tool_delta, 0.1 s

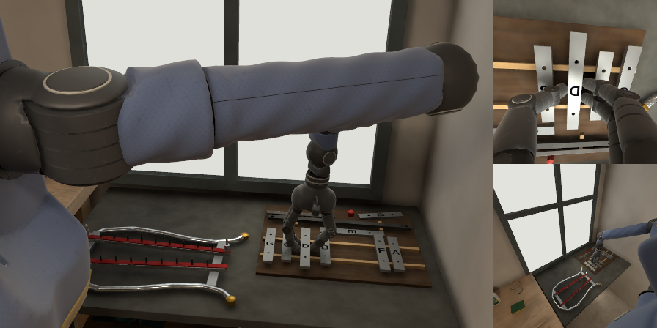R 169 792 1250, -9 100 1, -99 -9 11, 24, tips 0 -24 176, 15 22 178, -15 23 178. Base. Camera 827, 1 41 91, 100 -2 0

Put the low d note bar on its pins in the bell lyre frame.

R500500500500500500497t500500500i500495500m500495500 B500500500
